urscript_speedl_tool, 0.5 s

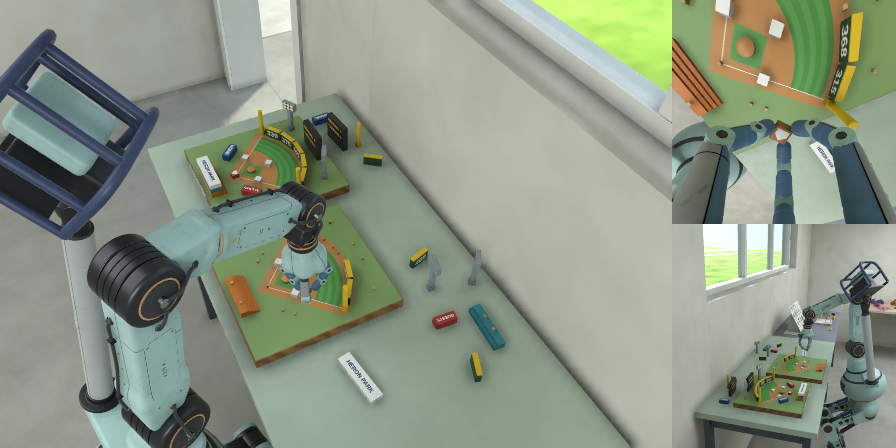R -70 1034 760, 1 100 0, 87 -1 -49, 22, tips 0 -20 146, 15 9 145, -16 9 145. Base. Camera 1154, -1 74 68, 100 1 0

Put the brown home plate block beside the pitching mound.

speedl(in_tool([0.013, -0.209, 0.034, -0.01, 0.00, 1.05]), a=5)
rq_move(242)
set_thumb([0.000, 0.000, 0.000])
set_index([0.000, 0.000, 0.000])
set_middle([0.000, -0.002, -0.001])
set_base([0.000, 0.000, 0.000])
